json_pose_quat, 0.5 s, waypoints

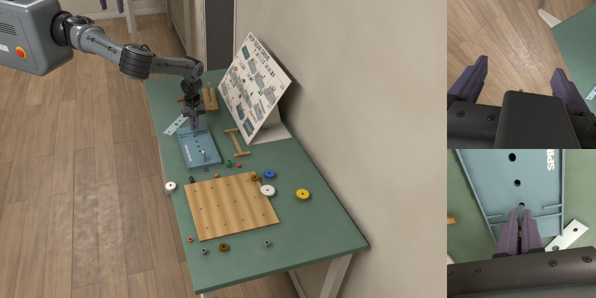R 186 -621 75, 0 0 -100, -66 75 0, 9. L 529 20 372, 0 0 -100, 0 -100 0, 94. Base. Camera -939 -1300 1067, 69 33 -65, 43 -90 0
{"right": {"position": [0.186, -0.621, 0.075], "rotation": [0.000, -0.354, 0.935, -0.001], "gripper": 0.009}, "left": {"position": [0.529, 0.020, 0.372], "rotation": [0.000, 1.000, 0.000, 0.000], "gripper": 0.094}, "base": [0.000, 0.000, 0.000]}

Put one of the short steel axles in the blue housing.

{"right": {"position": [0.185, -0.621, 0.064], "rotation": [0.001, -0.354, 0.935, -0.002], "gripper": 0.000}, "left": {"position": [0.530, 0.020, 0.372]}}
